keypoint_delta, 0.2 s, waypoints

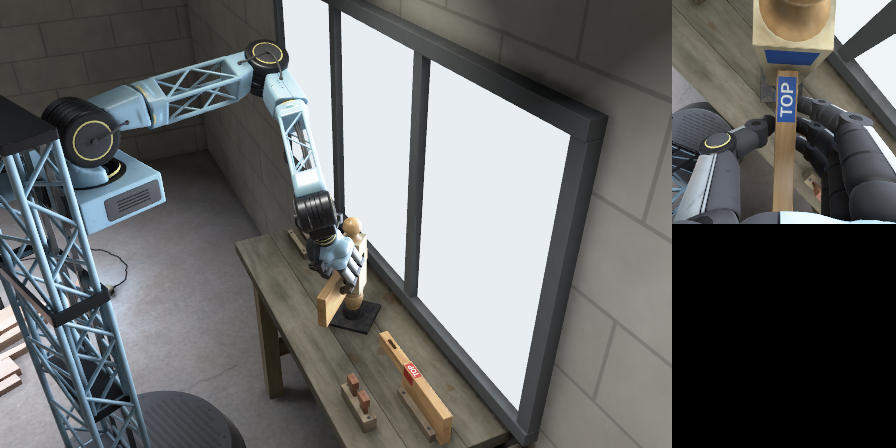R -17 1006 1327, 17 93 33, 93 -4 -38, 18, tips 0 -21 175, 30 20 177, 0 20 178, -30 20 177. Camera 1221, -1 54 84, 100 2 0

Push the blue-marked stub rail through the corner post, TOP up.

R502500503514500496487501507t500526488i500485495m500485495r500487495
